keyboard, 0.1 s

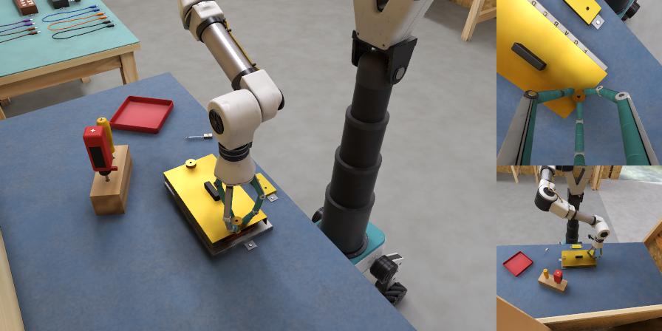R -28 741 641, 1 100 0, 67 -1 -74, 20, tips 0 -17 198, 13 9 199, -14 9 199. Base. Camera 808, 0 67 75, 100 0 0

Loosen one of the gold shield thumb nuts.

> q12 z2
